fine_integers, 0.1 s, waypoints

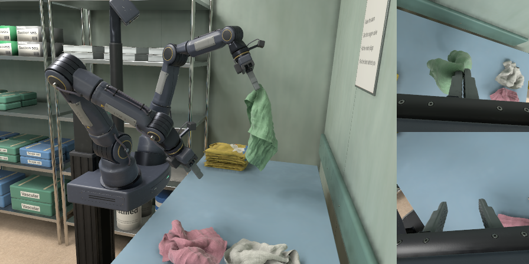R 377 -227 1010, 34 53 -78, 82 -58 -4, 54. L 543 47 1282, 50 -12 -86, 13 -97 22, 2. Base. Camera 664 -1243 1409, -25 94 -24, 96 27 3
37684,-22688,101044,-23862,-12180,-8190,5417,54307,4736,128206,28535,2785,7464,242,0,0,0

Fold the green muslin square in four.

37658,-22721,101021,-23847,-12206,-8253,5417,53630,4154,128733,28527,2405,7403,552,2,-30,-1
